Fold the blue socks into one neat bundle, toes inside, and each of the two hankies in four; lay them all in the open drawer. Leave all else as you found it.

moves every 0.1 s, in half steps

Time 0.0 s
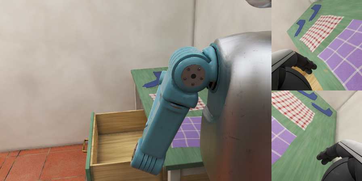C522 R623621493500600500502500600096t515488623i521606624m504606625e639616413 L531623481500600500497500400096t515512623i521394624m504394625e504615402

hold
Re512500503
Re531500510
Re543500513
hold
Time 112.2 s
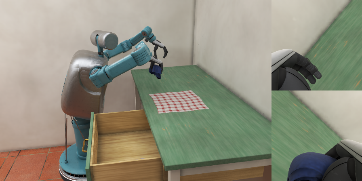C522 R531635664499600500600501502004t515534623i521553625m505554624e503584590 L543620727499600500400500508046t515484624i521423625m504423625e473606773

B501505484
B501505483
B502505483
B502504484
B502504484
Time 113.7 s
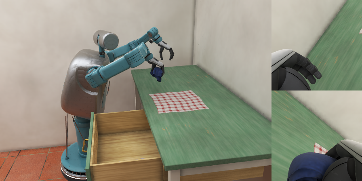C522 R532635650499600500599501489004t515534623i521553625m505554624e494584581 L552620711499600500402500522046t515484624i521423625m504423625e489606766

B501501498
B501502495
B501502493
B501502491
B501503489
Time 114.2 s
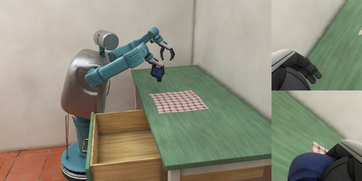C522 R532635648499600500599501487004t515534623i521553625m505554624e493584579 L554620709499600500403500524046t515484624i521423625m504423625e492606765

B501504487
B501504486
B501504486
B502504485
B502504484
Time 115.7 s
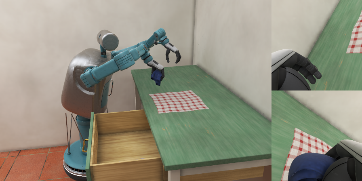C522 R530635632499600500596501471004t514534623i521553625m505554624e480584570 L562620688499600500408499539046t515484624i521423625m504423625e510606754

B501502494
B500501497
hold
B500500498
B501501496
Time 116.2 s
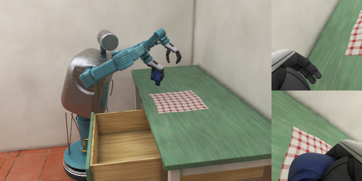C522 R530635631499600500595501469004t514534623i521553625m505554624e479584570 L562620686499600500409500541046t515484624i521423625m504423625e511606753

B501502494
B501503492
B501503489
B501503487
B501504486
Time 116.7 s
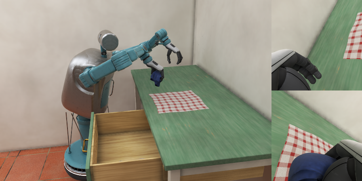C522 R529635628499600500594501466003t514534623i521553625m505554624e476584568 L563620682499600500410500543046t515484624i521423625m504423625e515606750

B502504485
B502504484
B502505484
B502505484
B502504484
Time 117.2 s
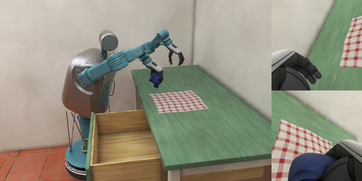C522 R528635621499600500592501460003t513535623i521553625m505554624e471584566 L565620673499600500413500549046t515484624i521423625m504423625e521606745

B501504485
B501504486
B501504487
B502503489
B501502491
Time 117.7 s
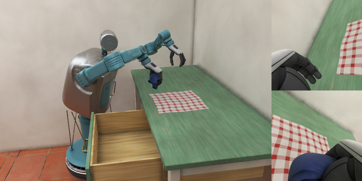C522 R526635617499600500590501456003t513535623i521553625m505554624e467584564 L566620667499600500415500553046t515484624i521423625m504423625e526606740

B501502494
L500498500500500498500 B500501496
L500500500
hold
hold
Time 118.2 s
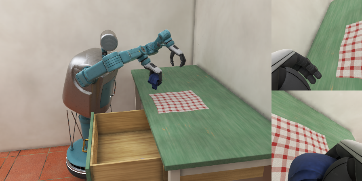C522 R525635615499600500589501454003t513535623i521553625m505554624e465584563 L566620664500600500416500555046t515484624i521423625m504423625e527606738

hold
hold
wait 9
R486500480500504500500
R471500458500510500500
R455500436500516500500
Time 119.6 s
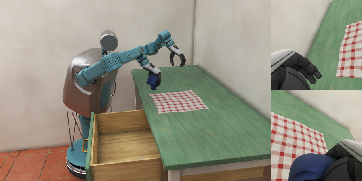C522 R524635612499600500588501453003t513535623i521553625m505554624e463584560 L567620664500600500416500555046t515484624i521423625m504423625e527606739

R445502423500520500500
R438502412500522500500e429508441
R437502408500522500500e421514440
R436502410500522502500e420518446
R436502410500522502500e417524452
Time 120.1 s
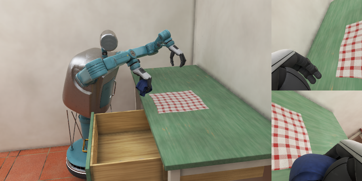C522 R507636588500600501577501436003t512535623i521553625m505554625e444588545 L566620664500600500416500555046t515484624i521423625m504423625e527606739

R436502410500522502500e413530455
R437502408500522502500
R437502408500522500500
R436502410498522500500
R436502410498522502500
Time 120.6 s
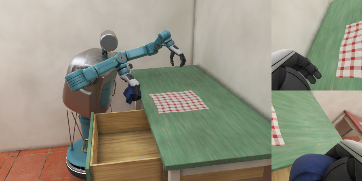C522 R491636566500600501564501423003t512535623i521552625m505554625e419599535 L566620664500600500416500555046t515484624i521423625m504423625e527606739

R436502410500522502500
R436502410500522502500
R436502410498522500500
R438502412498522500500
R440502416500520502500i499489496
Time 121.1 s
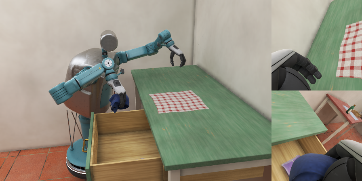C522 R474637542500600501548501412003t512535623i521552625m505554625e398615534 L566620664500600500416500555046t515484624i521423625m504423625e527606739

R450502430500518502500
R464502447498514500500
R481502474t505515495
R493500491
hold
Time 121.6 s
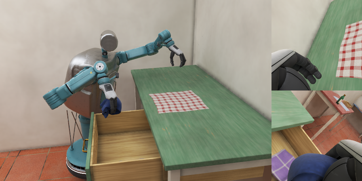C522 R464637529500600501537501407003t511535623i521552625m505554625e390621536 L566620664500600500416500555046t515484624i521423625m504423625e527606739

hold
hold
hold
hold
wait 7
R500522500
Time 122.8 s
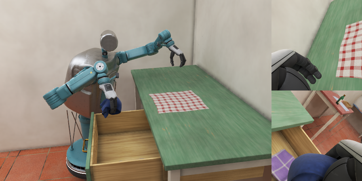C522 R464637529500600501537501407003t511535623i521552625m505554625e391621536 L566620664500600500416500555046t515484624i521423625m504423625e527606739

R500548500
R500576500
R500594500
R500606500
R500608500
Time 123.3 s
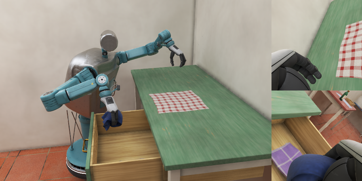C522 R464658528500600501537501407003t511535623i521552625m505554625e384625539 L566620664500600500416500555046t515484624i521423625m504423625e527606739

R500608500
R500606500500502500500
R498600500
R498590500
R498572500
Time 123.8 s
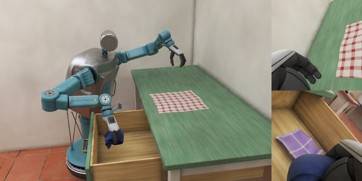C522 R464685528499600501537501407003t511535623i521552625m505554625e383625539 L566620664500600500416500555046t515484624i521423625m504423625e527606739

R500554500
R500546500
R500544500
R500544500
R500544500
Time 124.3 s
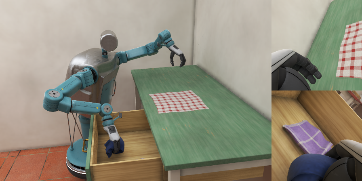C522 R464698528500600501537501407003t511535623i521552625m505554625e387624537 L566620664500600500416500555046t515484624i521423625m504423625e527606739

R500534500
R500522500t505515496
R500512500t505504500i500501500m499505501
Rt504483502i501523502m499524502
Rt504470501i500538500m500536501
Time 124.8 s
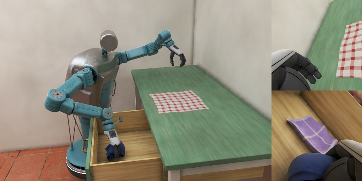C522 R464704528500600501537501407013t513531624i521558627m504561626e390624536 L566620664500600500416500555046t515484624i521423625m504423625e527606739

Rt502468500i500534499
Rt501477498i499523497m500517498
Rt500491499i500508499m500506499
Rt500499500i500501500
hold
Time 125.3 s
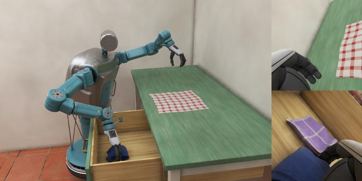C522 R464704528500600501537501407076t515501624i521592626m504591625e390624536 L566620664500600500416500555046t515484624i521423625m504423625e527606739

hold
hold
hold
R500498500
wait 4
R500498500
hold
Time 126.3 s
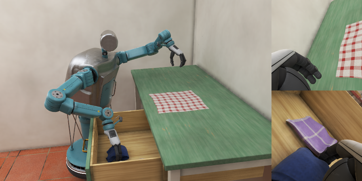C522 R464703528500600501537501407075t515502624i521592626m504591625e390624536 L566620664500600500416500555046t515484624i521423625m504423625e527606739

hold
hold
hold
R500498500
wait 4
R500496500
R500492500
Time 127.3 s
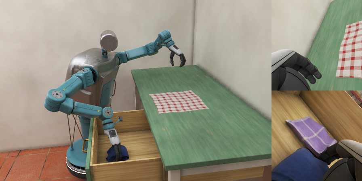C522 R464703528500600501536501407075t515502624i521592626m504591625e390624536 L566620664500600500416500555046t515484624i521423625m504423625e527606739

R500476500
R500460500
R500450500
R500446500
R500446500
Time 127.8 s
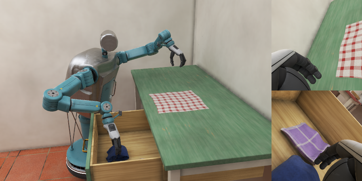C522 R464692528500600501537501407075t515502624i521592626m504591625e385624538 L566620664500600500416500555046t515484624i521423625m504423625e527606739

R500444500
R500436500
R500428500
R500412500
R500398500
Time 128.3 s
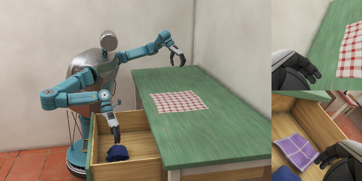C522 R464674528500600501537501407075t515502625i521592626m504591625e382623540 L566620664500600500416500555046t515484624i521423625m504423625e527606739

R500392500
R500392500
R500394500
R500400500
R500418500
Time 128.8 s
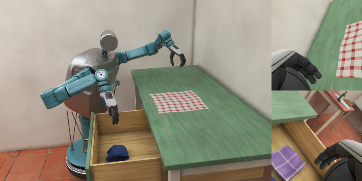C522 R464645528500600501537501407075t515502625i521592626m504591625e386621537 L566620664500600500416500555046t515484624i521423625m504423625e527606739

R500440500
R502468500
R502488500
hold
hold
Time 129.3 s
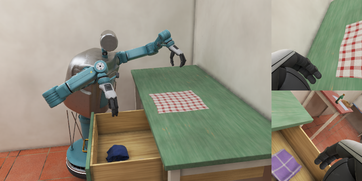C522 R464637529500600501537501407075t515502625i521592626m504591625e390619536 L566620664500600500416500555046t515484624i521423625m504423625e527606739

R515500506500492500500t500502500i500498500m500497500 L497502496500498500500
R535498514500482500500t500508500i500493500m500492500 L491504491
R554496523500474500500t500511500i500489500m500488500 L485506488500496500500
R565496526500470500500t500511500i500489500m500489500 L484506486500494500500
R571494531500466500500t500503500i500496500m500495500 L482508482500494500500
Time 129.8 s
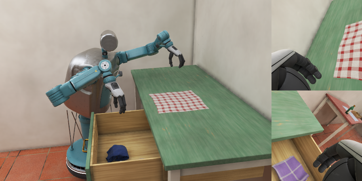C522 R474636533499600500552501415054t515511625i521581626m504580626e397616534 L564621662500600500415500552046t515484624i521423625m504423625e527606737

R575494531500462500500t500503500i500496500m500497500 L480508479500494500500
R577494533500462498500t500503500e547480492 L480508481500494500500
R577494533500462498500e549478494 L480508483500494500500
R575492533500462498500t500501500i500498500m500498500e551480496 L480508481500494500500
R577494531500462500500t500507499i500494499m500497499e555480499 L480510481500494500500
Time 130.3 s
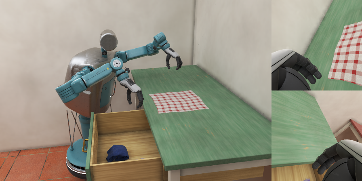C522 R494634541499600500578501437047t515515625i521578626m504577626e410611532 L558623657500600500412500547046t515484624i521423625m504423625e528606734

R577494531500462498500t500501500i500500499m500500499 L480508481500494500500
R575492533500462498500i500501500m500501500 L480506481500494500500
R575494531500464498500 L480508481500494500500
R577494531500464498500 L482510482500494500500
R577492533500462498500 L480508481500494500500
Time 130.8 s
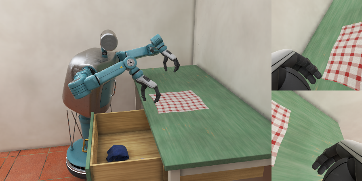C522 R515633550499600500595501468045t515516625i521577625m504577625e426607534 L553626652501600500409500542046t515484624i521423625m504423625e528606730

R577494533500462498500 L480508481500494500500
R577494531500462498500e566484520 L480508481500494500500
R577494531500462500500 L480508481500494502500
R575492531498464500500 L480508481500494502500
R575494533498464498500 L480508481500494500500
